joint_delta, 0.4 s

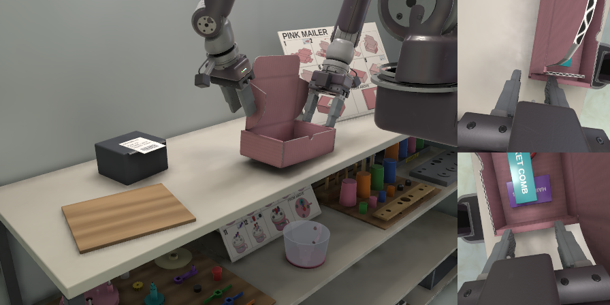R joints 1 44 25 94 57 32 -147, 441 -100 68, -2 45 -89, 100 4 0, 60. L joints 3 38 22 87 39 40 -124, 494 120 137, 2 -40 -91, -100 -3 -1, 38. Torso joints 803. Base. Camera -221 797 404, 70 -62 -36, -67 -74 -3

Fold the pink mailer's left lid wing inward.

R491507508495516485494501 L492502495480555552478470 T499 B500500500
